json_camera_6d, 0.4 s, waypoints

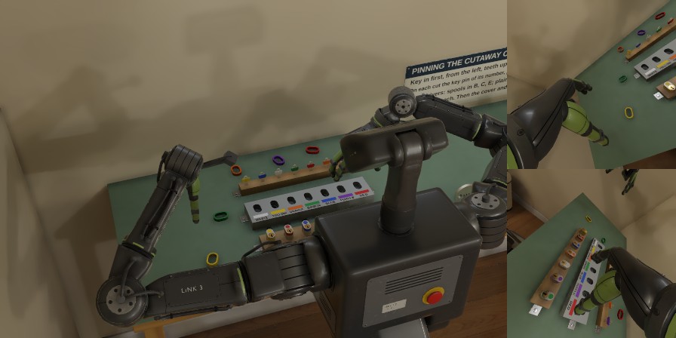R 272 6 1643, 1 74 67, -97 18 -18, 96, tips 15 -12 123, 24 105 124, 6 106 125, -10 40 67, -22 39 60. L -148 77 1460, 4 78 62, 29 59 -75, 96, tips 15 12 123, 24 -105 124, 6 -106 125, -10 -40 66, -21 -39 59. Base. Camera 1998, -4 -78 -63
{"right": {"position": [0.272, 0.006, 1.643], "rotation": [0.255, 0.651, -0.715, -0.967, 0.178, -0.183], "gripper": 0.096, "thumb": [0.015, -0.012, 0.123], "index": [0.024, 0.105, 0.124], "middle": [0.006, 0.106, 0.125], "ring": [-0.010, 0.040, 0.067], "little": [-0.022, 0.039, 0.060]}, "left": {"position": [-0.148, 0.077, 1.460], "rotation": [0.956, -0.212, 0.202, 0.290, 0.589, -0.754], "gripper": 0.096, "thumb": [0.015, 0.012, 0.123], "index": [0.024, -0.105, 0.124], "middle": [0.006, -0.106, 0.125], "ring": [-0.010, -0.040, 0.066], "little": [-0.021, -0.039, 0.059]}, "base": [0.000, 0.000, 0.000]}

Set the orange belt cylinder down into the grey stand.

{"right": {"position": [0.281, 0.013, 1.634], "rotation": [0.278, 0.594, -0.755, -0.960, 0.206, -0.191], "gripper": 0.096, "thumb": [0.015, -0.012, 0.123], "index": [0.024, 0.105, 0.124], "middle": [0.006, 0.106, 0.125], "ring": [-0.010, 0.040, 0.067], "little": [-0.021, 0.039, 0.060]}, "left": {"position": [-0.148, 0.077, 1.460], "rotation": [0.956, -0.212, 0.202, 0.290, 0.589, -0.754], "gripper": 0.096, "thumb": [0.015, 0.012, 0.123], "index": [0.024, -0.105, 0.124], "middle": [0.006, -0.106, 0.125], "ring": [-0.010, -0.040, 0.066], "little": [-0.021, -0.039, 0.059]}, "base": [0.000, 0.000, 0.000]}
